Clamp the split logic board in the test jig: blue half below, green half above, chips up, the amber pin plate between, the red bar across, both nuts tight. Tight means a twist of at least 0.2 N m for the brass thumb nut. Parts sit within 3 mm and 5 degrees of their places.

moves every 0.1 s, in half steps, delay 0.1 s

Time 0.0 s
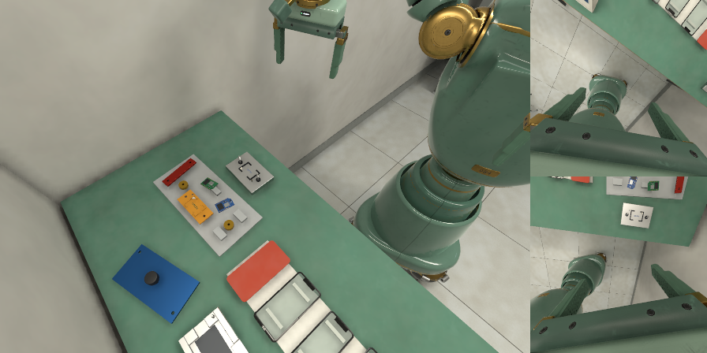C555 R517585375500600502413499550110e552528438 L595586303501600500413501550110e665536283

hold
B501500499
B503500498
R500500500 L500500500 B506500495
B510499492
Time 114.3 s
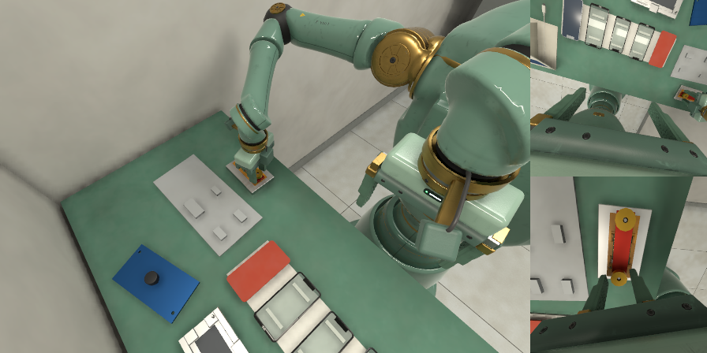C555 R486654354502600500535499594032e504586424 L537586284501600500432501573110e599536244

R502498502500382500500
R500500500500382500500
R500500500500380500500
R500500500500380500500
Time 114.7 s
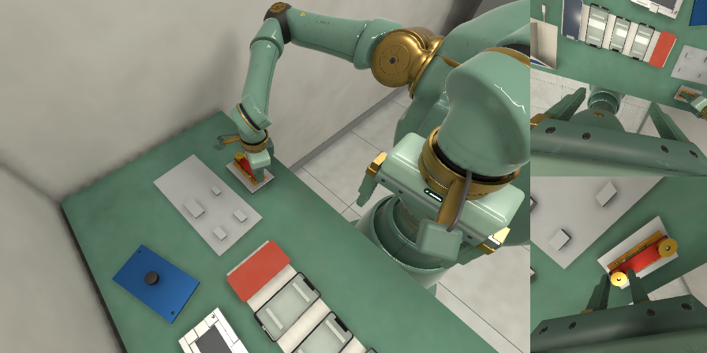C555 R487654355501600502449499586032e505586425 L537586284501600500432501573110e599536244

R502498500500380500500
R502498500500380500500
R500500500500382500500
R500500500500382500500
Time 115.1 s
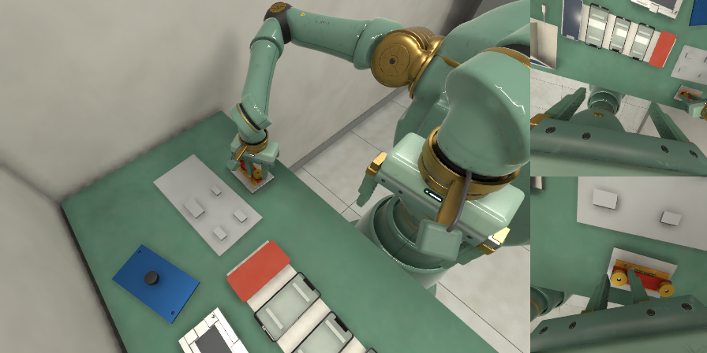C555 R487654357499600502401499515032e505586425 L538586284501600500432501573110e599536244

R502498500500380500500
R502498500500380500500
R500498500500380500500
R500500500500380500500
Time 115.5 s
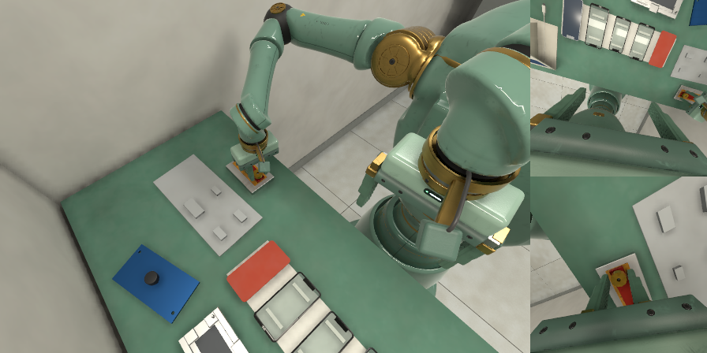C555 R486654358499600501427499432032e505586425 L538586284501600500432501573110e599536244

R500500500500380502500
R502500500500382502500
R502498500500382500500
R500498500500380500500
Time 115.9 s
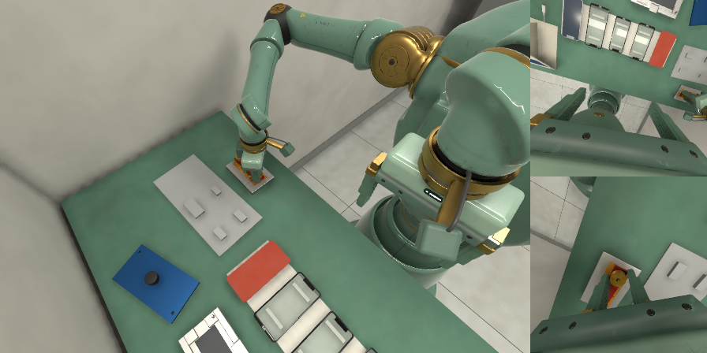C555 R485654357498600499507499400032e505586425 L538586284501600500432501573110e599536244

R500500500500380500500
R502500500500380500500
R502498500500380500500
R500498502500384500500
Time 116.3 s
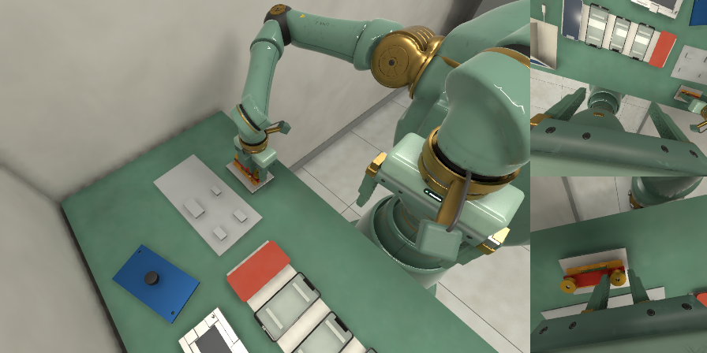C555 R484654356500600498582499443032e505587425 L538586284501600500432501573110e599536244

R500498502500400500500
R500500500500424500483
R500500500500472500500
R500500500500522500500
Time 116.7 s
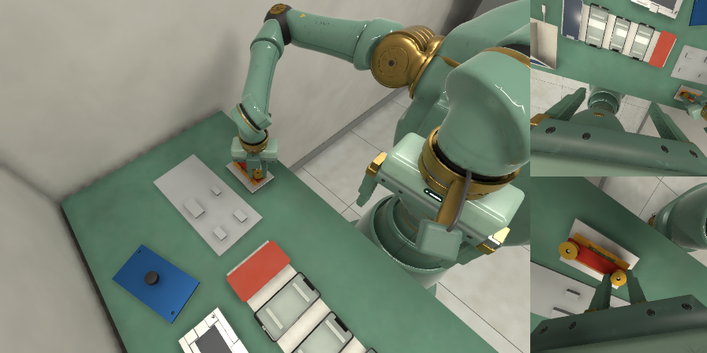C555 R484654355500600498600499492026e505586425 L538586284501600500432501573110e599536244

R500500500500570500500
R500500500500604500500
R502500500500618500500
R502500500498618500500
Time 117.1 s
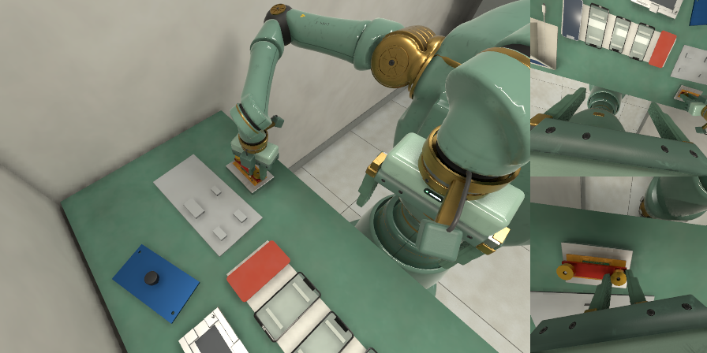C555 R484654356499600498573499432026e505586425 L538586284501600500432501573110e599536244

R502500500500618500500
R502500500500620500500
R502500500500620500500
R502500500500620500500
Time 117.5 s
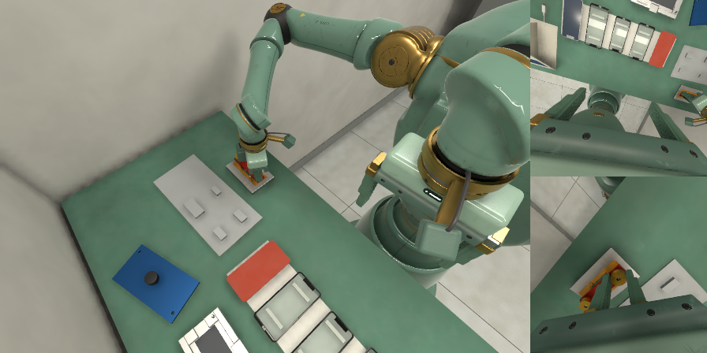C555 R484654358498600499493499400026e505586425 L537586284501600500432501573110e599536244

R502500500500620500500
R502500500500618500500
R502500498500618500500
R502500498500620500500
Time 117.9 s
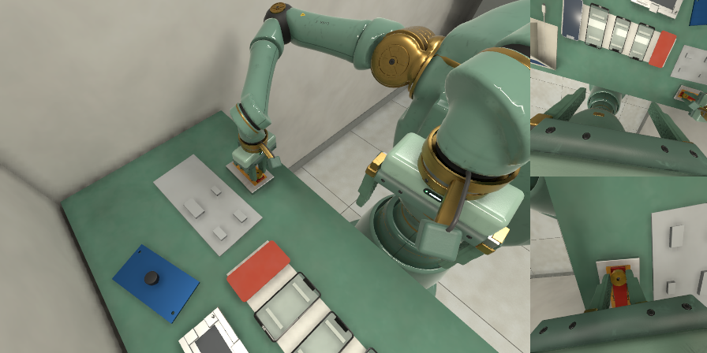C555 R486654358498600501418499443026e505586425 L537586284501600500432501573110e599536244

R502500498500620500500
R502500498500620500500
R502500498500620500500
R500500498498618500500
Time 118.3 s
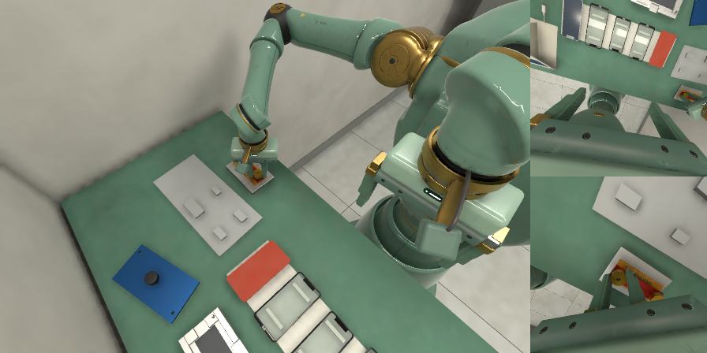C555 R487654357500600503404499528026e505586425 L537586284501600500432501573110e599536244

R500500498498618502500
R500500498500620502500
R500500498500620500500
R500500498500620500500
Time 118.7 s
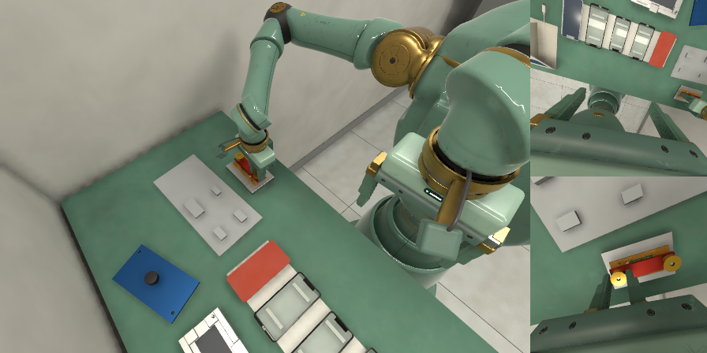C555 R487654355501600502461499592026e505586425 L538586284501600500432501573110e599536244

R500500498500620500500
R500500500500618500500
R500500500500618500500
R500500500500612502500
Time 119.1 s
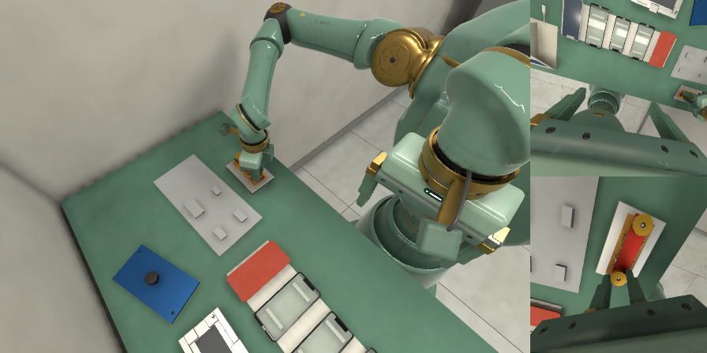C555 R486654354502600500547499588026e505586425 L538586284501600500431501573110e599536244

R500500500500570502500
R500500500500526500500
hold
hold
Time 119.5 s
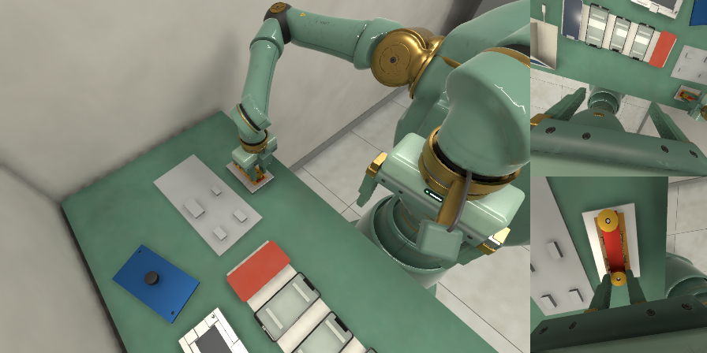C555 R485654354502600500572499569026e505586424 L538586284501600500431501573110e599536244

hold
R500500500500460500515
R500500500500418500506
R502500500500396500500
R502498500500386500500
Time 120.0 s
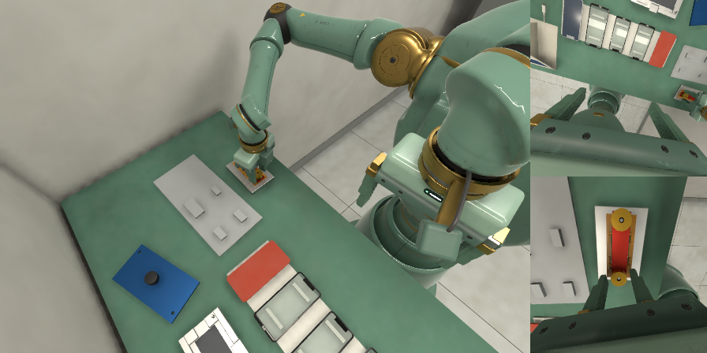C555 R486655354502600500541499591032e505586425 L537586284501600500432501573110e599536244

R502498500500382500500
R500500500500380500500
R500500500500380500500
R500500500500380500500
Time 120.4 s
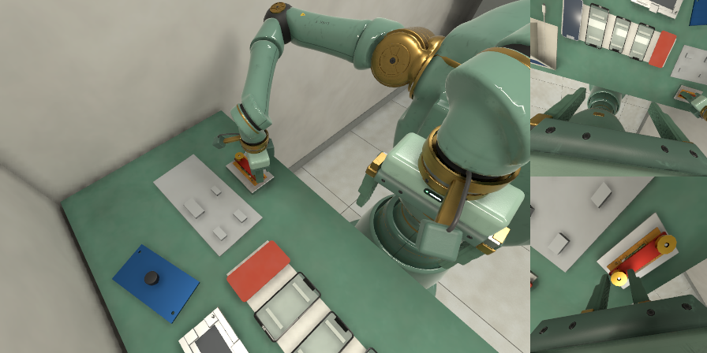C555 R487655355501600502455499589032e505586425 L538586284501600500432501573110e599536244

R502498500500380500500
R502498500500380500500
R500500500502380500500
R500500500502382500500
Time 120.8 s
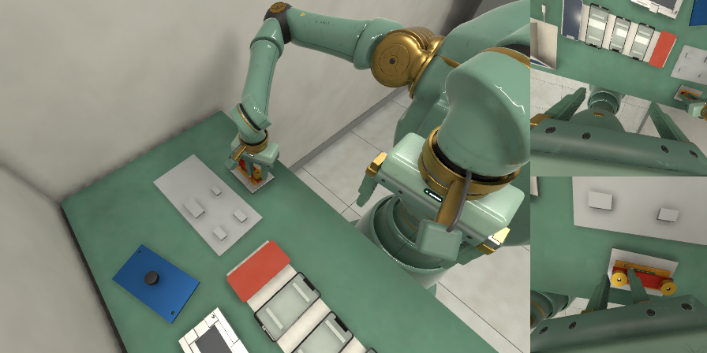C555 R487654357499600502402499521032e505586424 L538586284501600500432501573110e599536244

R500500500500382500500
R502498500500380500500
R502498502500380500500
R502500500500380500500
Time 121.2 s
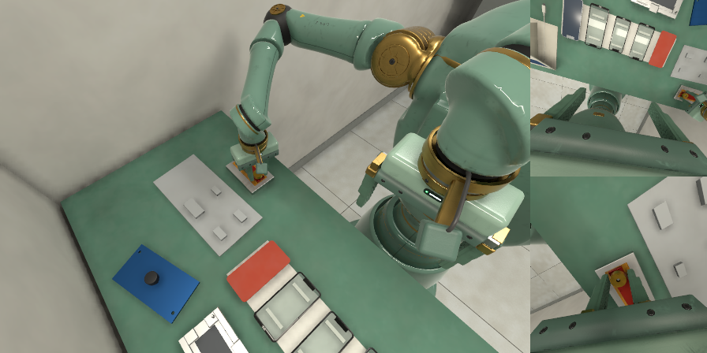C555 R486654358498600501422499437032e505586424 L538586284501600500432501573110e599536244

R500500500500380500500
R500498500500380500500
R500498502500382500500
R502500502500384500500
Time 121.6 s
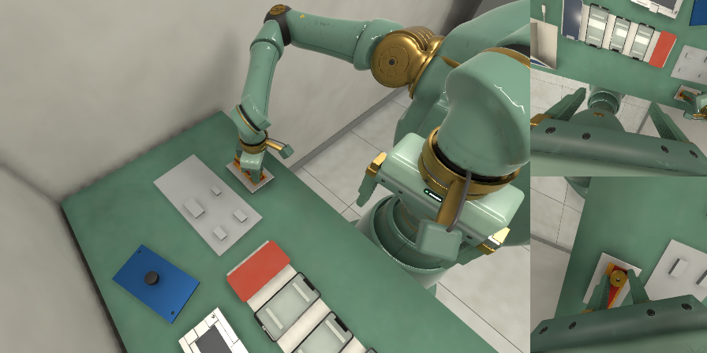C555 R484654358498600500501500400032e505587424 L538586284501600500432501573110e599536244

R502500500498392500500
R500498500498414500483
R500498500500468500500
R500498500500526500500
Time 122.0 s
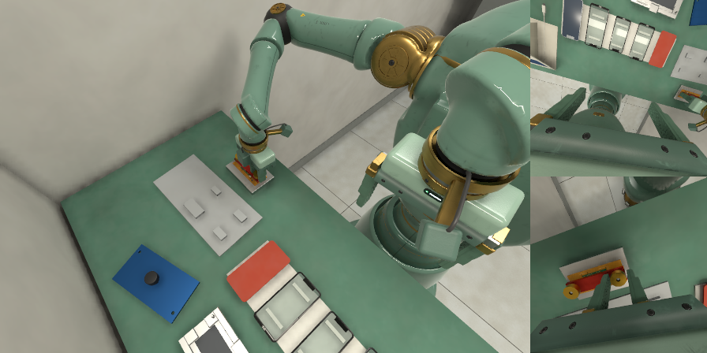C555 R484655357499600498564499423025e505586425 L537586284501600500432501573110e599536244

R500498500500576500500
R500498500500606500500
R500498500500618500500
R502498500500620500500
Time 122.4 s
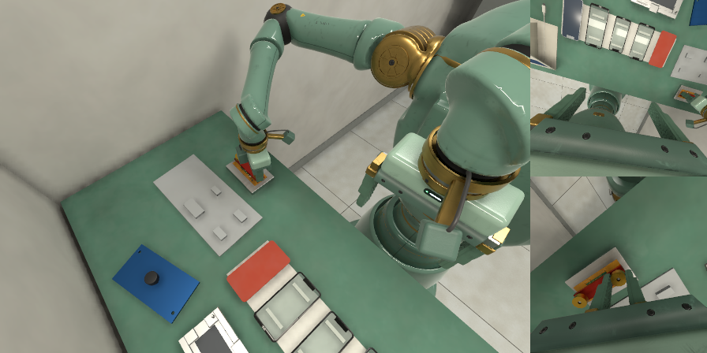C555 R484655358498600499510499401024e505586425 L538586284501600500432501573110e599536244

R500498500500620500500
R500498500500620500500
R500498500500620500500
R500498498500620500500
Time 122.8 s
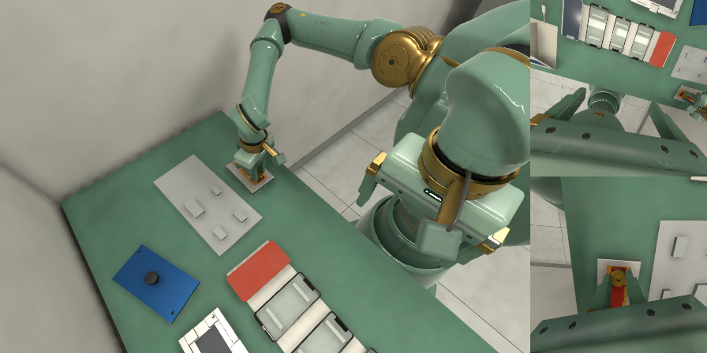C555 R486655358498600501429499430024e505586425 L538586284501600500432501573110e599536244

R500498498500620500500
R502498498500620500500
R502498498500618500500
R500498498500618500500
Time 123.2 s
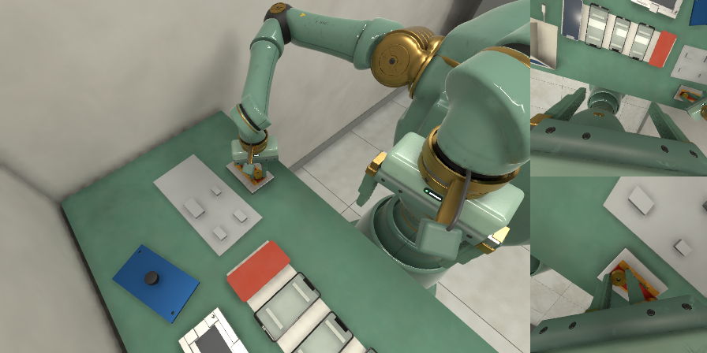C555 R487655357499600502401499512024e505586425 L537586284501600500432501573110e599536244

R500498500500620500500
R500498500500620500500
R500498498500620500500
R500498498500612500500
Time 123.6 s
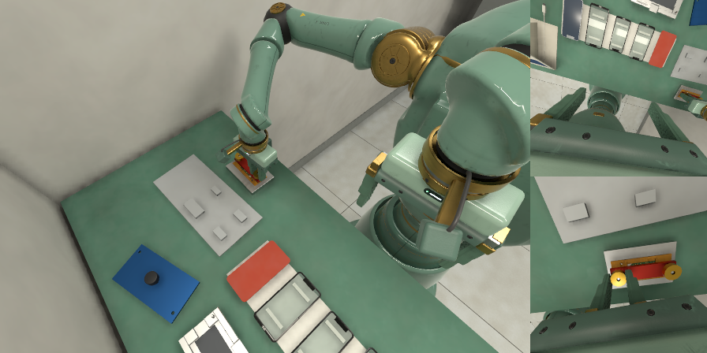C555 R488655355501600502447499585024e505586424 L538586284501600500431501573110e599536244

R500498498500570500500
R500498498500526500500
hold
hold
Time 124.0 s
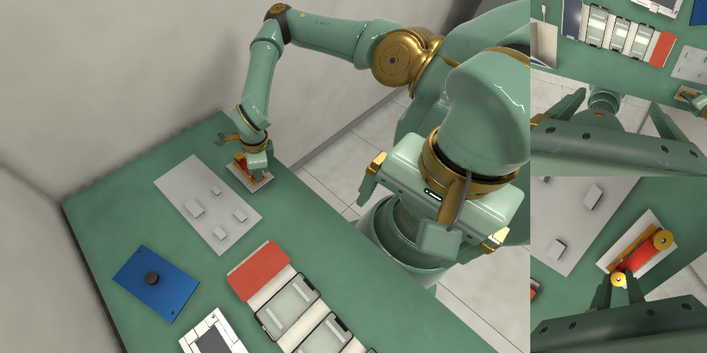C555 R487655355502600501487499599024e505586424 L538586284501600500432501573110e599536244

R500498500500538502500
R500498500500570502500
R500498500500554500500
hold
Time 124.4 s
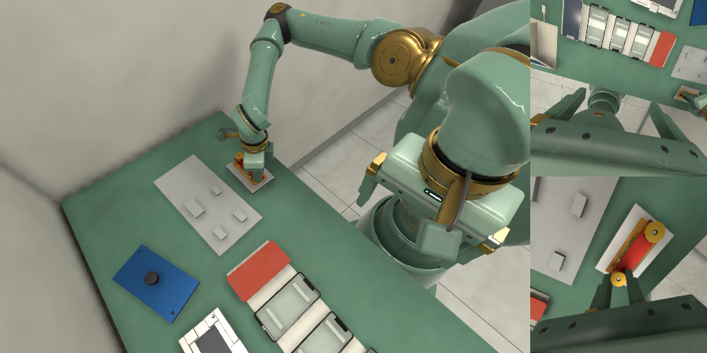C555 R487655354502600501517499598024e505586424 L538586284501600500431501573110e599536244

hold
hold
R500498498500530500500
R500498498500554502500
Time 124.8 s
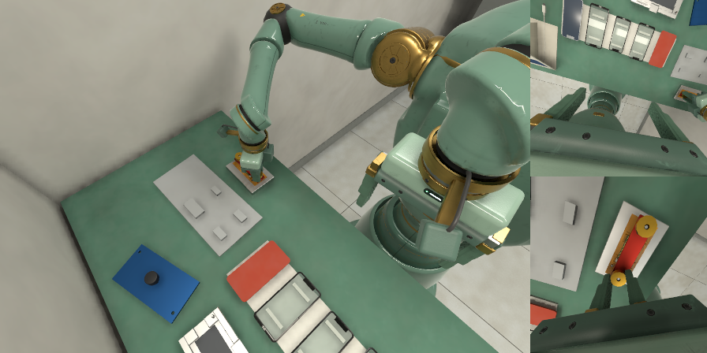C555 R486655354502600501523499597024e504586424 L538586284501600500431501573110e599536244

R500498500500540502500
hold
hold
hold
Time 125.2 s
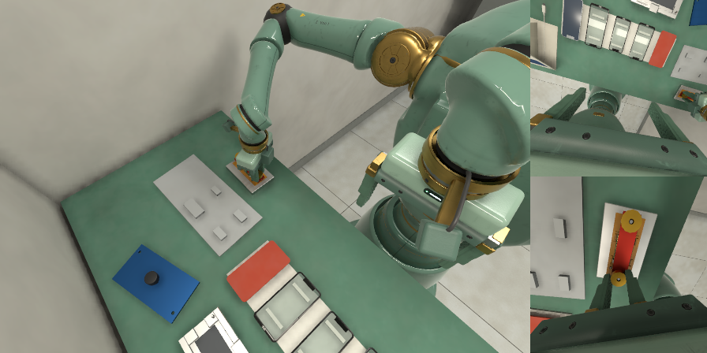C555 R486655354502600500544499590024e505586424 L538586284501600500432501573110e599536244

R502498498500504500514
R502498498500504500511
R500500500
hold
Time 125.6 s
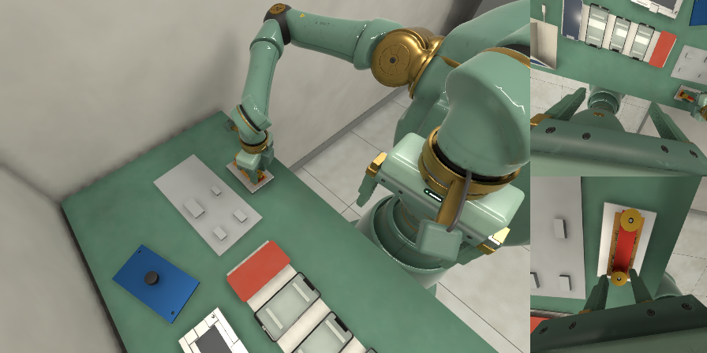C555 R486655354502600500546499589035e504586424 L538586284501600500431501573110e599536244

R502492502
R502476500
R500450500
R500424500
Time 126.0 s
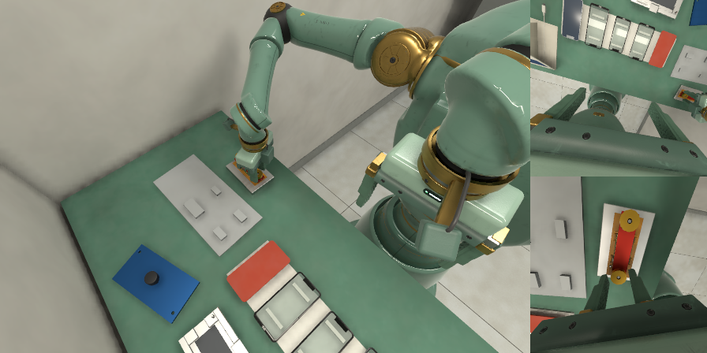C555 R486651354502600500546499589035e505584425 L537586284501600500431501573110e599536244

R502422500
R502440500
R502466502
R500486502
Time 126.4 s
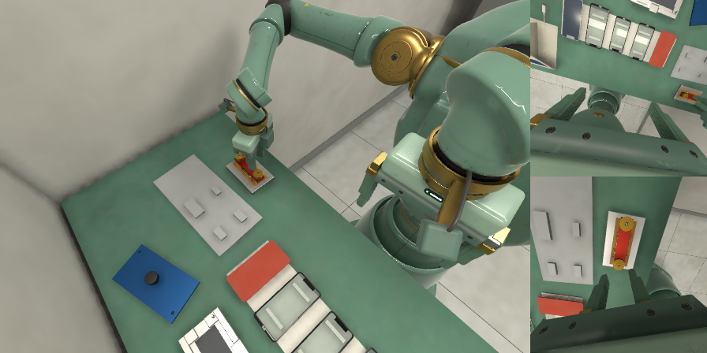C555 R486637354502600500546499589035e505580426 L538586284501600500431501573110e599536244

hold
hold
hold
hold
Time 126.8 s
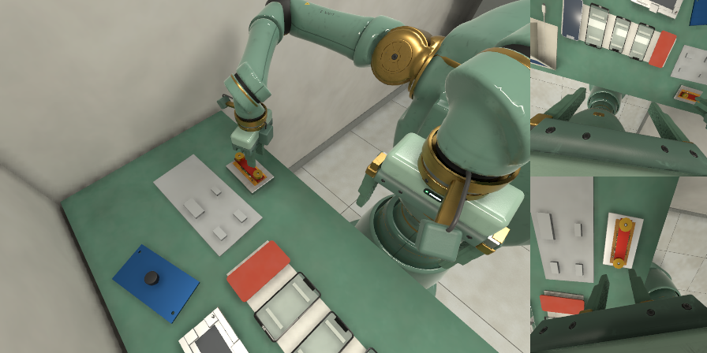C555 R486636354502600500546499589035e505580426 L538586284501600500432501573110e599536244

hold
hold
hold
hold
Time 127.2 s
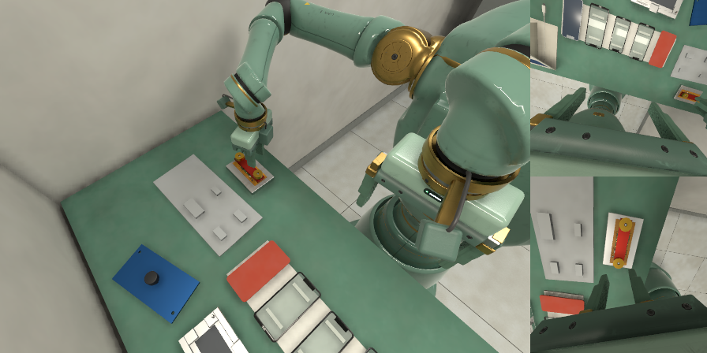C555 R486636354502600500546499589035e505580426 L538586284501600500432501573110e599536244

hold
hold
hold
hold
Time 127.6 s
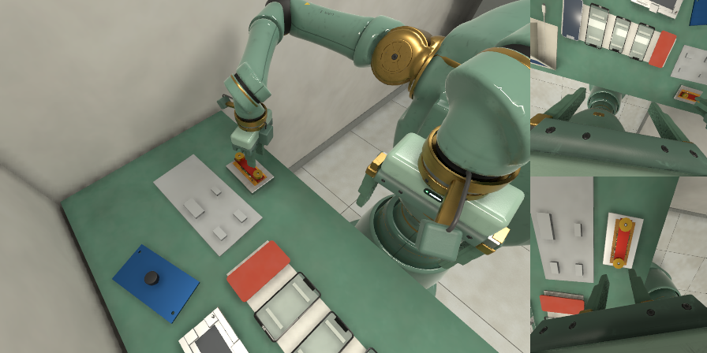C555 R486636354502600500546499589035e505580426 L538586284501600500432501573110e599536244

done
